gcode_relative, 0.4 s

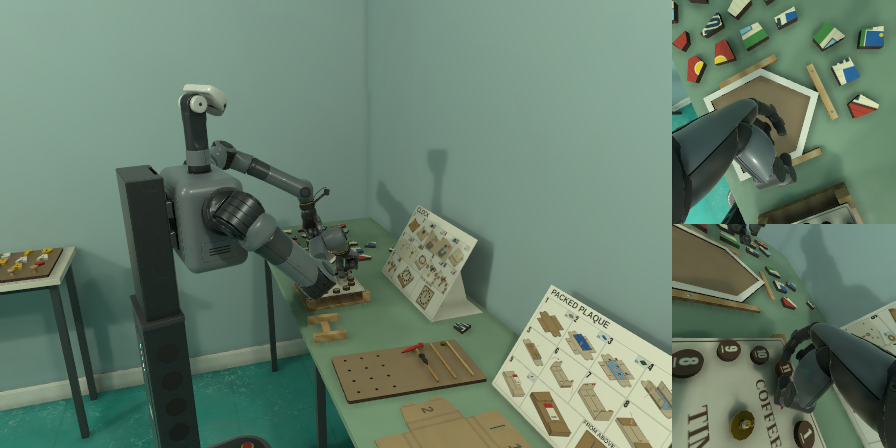R 578 120 43, 4 3 -100, 83 56 5, 10, tips 15 28 107, 26 64 109, 6 45 63, -14 42 56. L 600 355 108, 8 -70 -71, -8 -71 70, 14, tips 17 -25 107, 26 -68 109, 6 -44 74, -13 -40 67. Base. Camera -291 -1381 830, 46 83 -32, 87 -49 -2

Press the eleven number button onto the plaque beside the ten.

T1 G91 G1 X0.7 Y-0.8 Z-6.3 A0.0 B0.0 C0.0 S0.0
T2 G91 G1 X0.0 Y0.0 Z0.0 A0.0 B0.0 C0.0 S14.1
